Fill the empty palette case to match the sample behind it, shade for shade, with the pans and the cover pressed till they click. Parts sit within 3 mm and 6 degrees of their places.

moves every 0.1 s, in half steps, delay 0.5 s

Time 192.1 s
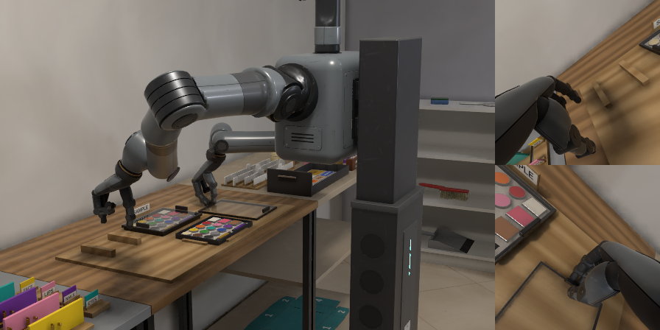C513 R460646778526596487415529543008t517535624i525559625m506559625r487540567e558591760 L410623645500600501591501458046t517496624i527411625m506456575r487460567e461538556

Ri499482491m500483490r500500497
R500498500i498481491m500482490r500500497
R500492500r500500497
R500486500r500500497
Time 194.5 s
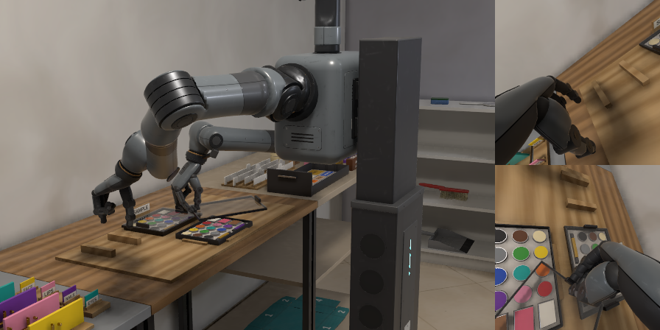C513 R451638728528595511411530467002t516538623i524556624m506556624r487542556e546592757 L410623645500600501591501458046t517496624i527411625m506456575r487460567e461538556

R509498434500468500500
R511498437501468497500
R514500438501466497500
R513502441500466500500
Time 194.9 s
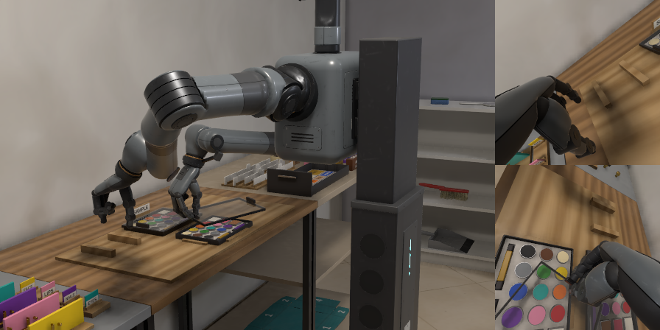C513 R452638712524595518422530445002t516538623i524556624m506556624r487542556e541593754 L410623645500600501591501458046t517496624i527411625m506456575r487460567e461538556

R513508448500472500500
R512510461500478500500
R507508478500486500500
hold
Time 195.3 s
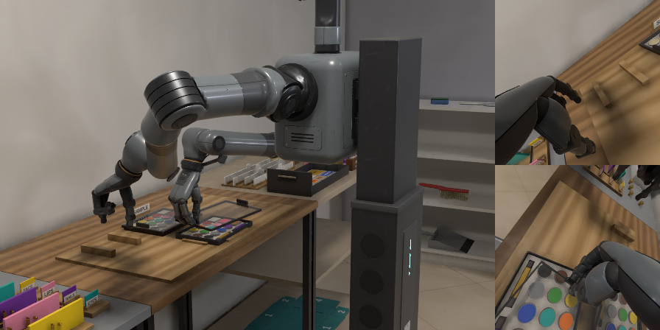C513 R454638698519595524438530427002t516538623i524556624m506556624r487542556e536593751 L410623645500600501591501458046t517496624i527411625m506456575r487460567e461538556

hold
hold
R503506501499500506500
R503514501496498512500
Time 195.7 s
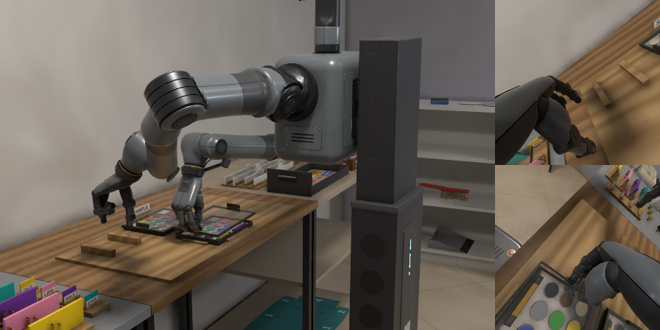C513 R457640688513595527454530416002t516538623i524556624m506556624r487542556e532593748 L410623645500600501591501458046t517496624i527411625m506456575r487460567e461538556

R502516499497498509500
R502512499
R500512500
R498512501
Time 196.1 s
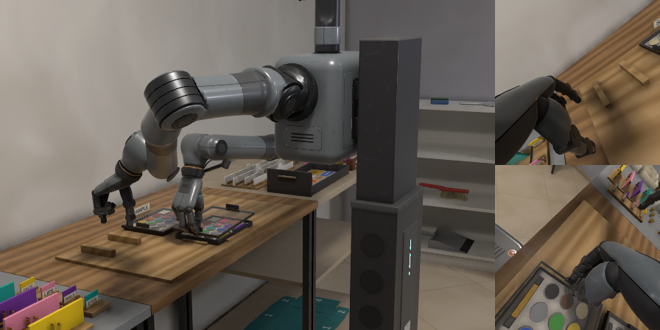C513 R456640688512595527455530416002t516538623i524556624m506556624r487542556e532593748 L410623645500600501591501458046t517496624i527411625m506456575r487460567e461538556

R500508500
L498500501
hold
hold
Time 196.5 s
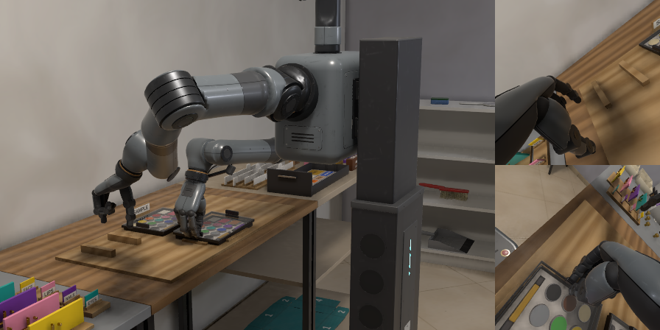C513 R457644688507597525454525415002t516538623i524556624m506556624r487542556e535595748 L410623645500600501591501458046t517496624i527411625m506456575r487460567e461538556

R501498502
R501492502
R499492503498500501500
R501494504495500503500
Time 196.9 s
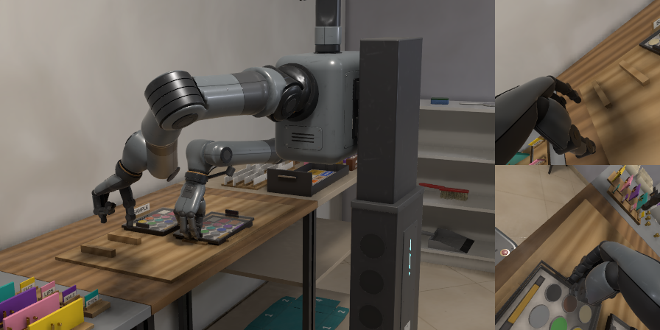C513 R457644688507597525454525415002t516538623i524556624m506556624r487542556e535595748 L410623645500600501591501458046t517496624i527411625m506456575r487460567e461539556

R503492505495498503500
R502486503495498503500
R500494500497500502500
R500506500
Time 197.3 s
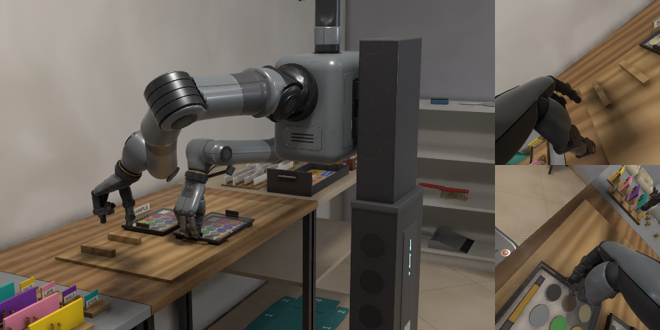C513 R457643688507597525454525415002t516538623i524556624m506556624r487542556e535595748 L410623645500600501591500458046t517496624i527411625m506456575r487460567e461539556

R500512500
R500512500
hold
hold
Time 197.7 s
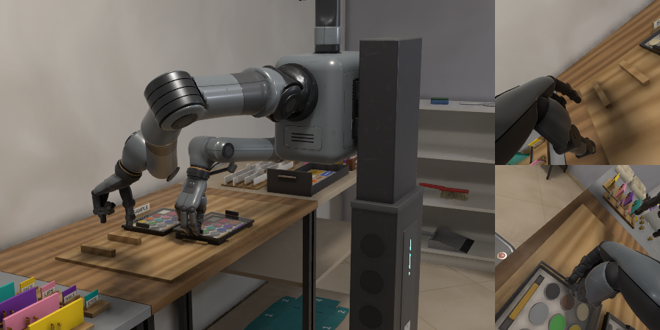C513 R457641688504598521454520413002t516538623i524556624m506556624r487542556e538595750 L410623645500600501591501458046t517496624i527411625m506456575r487460567e461539556

R500502500500500500500t505527488i499485494m500486493r500501500
Rt502510497i500495498m500495498r500501500
Rt500499500i500501500m500501500r500499500
Rt500499500i500501500m500501500r500499500
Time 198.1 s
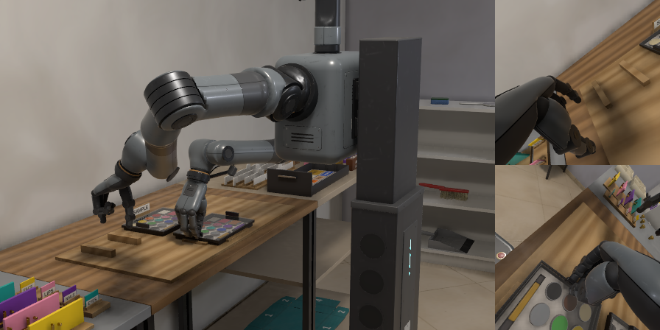C513 R457644688504598521454520414002t516538623i524556624m506556624r487542556e538595749 L410623645500600501591501458046t517496624i527411625m506456575r487460567e461539556

Rt500499500i500502500m500502500
Rt500499500i500502500m500502500
Rt500495500i501505500m500505500r500500502
Rt500494500r500499505
Rt501494500r500498506
Rt501495500r500499506
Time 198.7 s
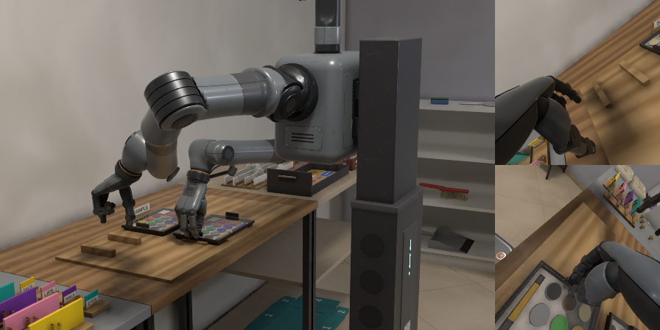C513 R457644688504598521454520414006t516535623i524558625m506558625r487542556e538595749 L410623645500600501591501458046t517496624i527411625m506456575r487460567e461539556

Rr500500505
R502498499t500499500r500500504
R500494500t500502500
R500484500
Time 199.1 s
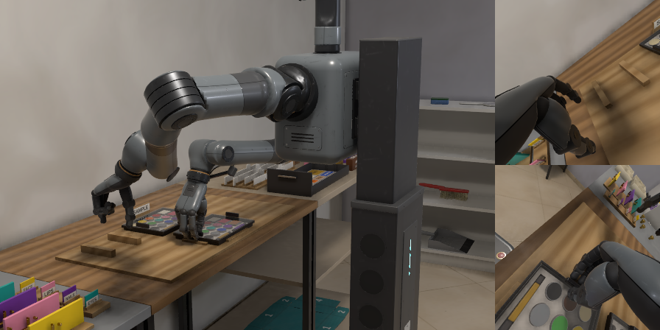C513 R457644688504598521454520414013t516533623i525562625m506562625r487541558e538595749 L410623645500600501591501458046t517496624i527411625m506456575r487460567e461539556

R500474500
R501466502
R503460505
R511474524494500502500
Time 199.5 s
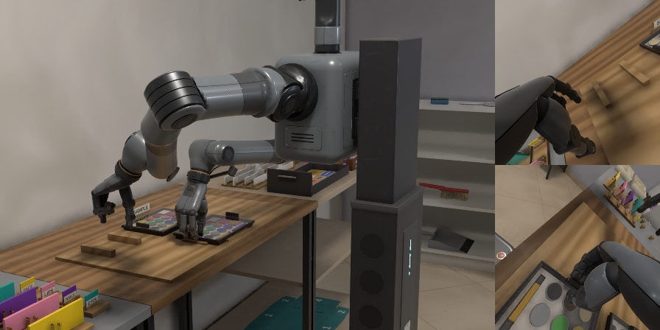C513 R457644688504598521454520414019t517528623i525563625m506563625r487540566e538596749 L410623645500600501591501458046t517496624i527411625m506456575r487460567e461539556

R521490542488500503500
R528500553485500503500
R531502556485500503500
R537512569482502505500
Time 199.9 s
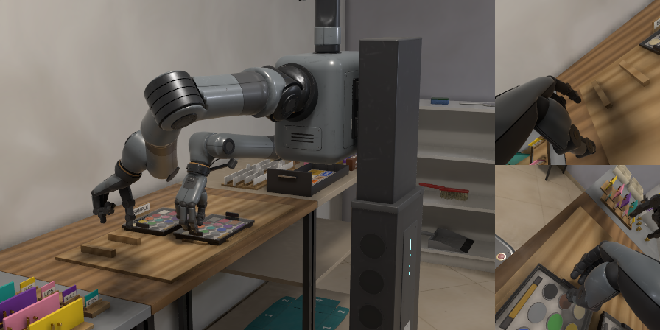C513 R457638688504598521454520414017t517530623i525563625m506563625r487540566e538594750 L410623645500600501591501458046t517496624i527411625m506456575r487460567e461539556

R541522576479502504500
R531528556485500503500
R514530529491500501500
R504528509
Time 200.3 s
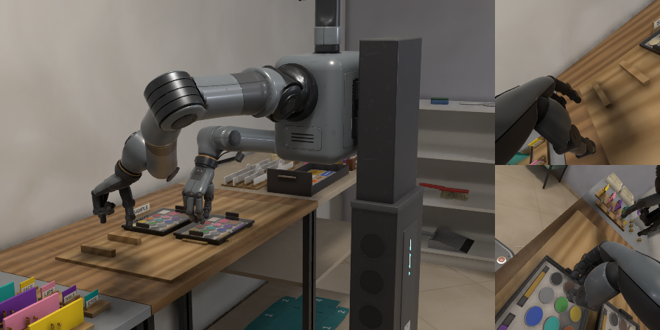C513 R462635697501599512453511412017t517530623i525563625m506563625r487540566e546593756 L410623645500600501591501458046t517496624i527411625m506456575r487460567e461539556

R501526502
R500526500
R503534501
R503538501t499500501m500499500
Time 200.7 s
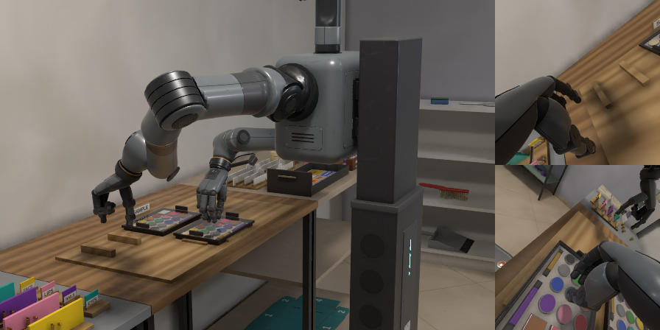C513 R468639710498600500453499412017t517530623i525563625m506563625r487540566e562590762 L410623645500600501591501458046t517496624i527411625m506456575r487460567e461539556

R501536502t500504500i500497500m500497499r500500499
R501520502t500509498i500495499m500495498r500500497
R501502502t500513497i499493498m500494497
R501488502t500511497i500494498m500497498r500500497 L497500502
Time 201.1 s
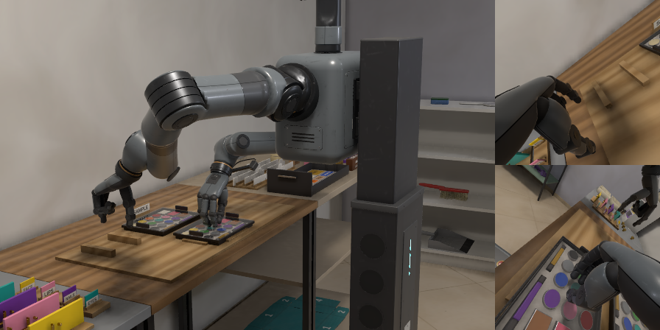C513 R469643711498600499452498412017t518530623i525563625m506563625r487540566e563591761 L410622645499600501591501458046t517496624i527411625m506456575r487460567e461538556

R501474502t499494502i500503501m500505502r500500503
R502478499
R502492499
Ri500501500
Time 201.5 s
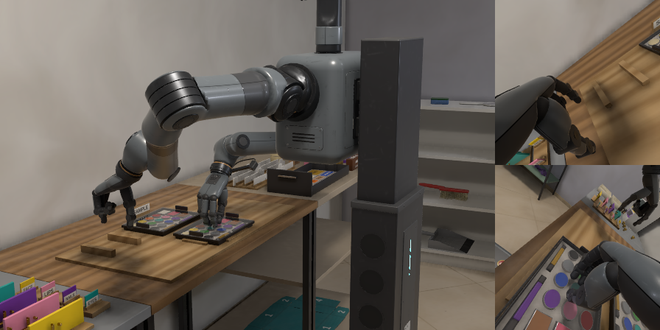C513 R469643711498600499452498412012t517533623i525563625m506559623r487540565e563591761 L410623645500600501591501458046t517496624i527411625m506456575r487460567e461539556

hold
R500496500t500498500i500501500m500501500
R502480499t500493500i501507500m500507500
R500462500500502500500t500488500i501513500m500512500
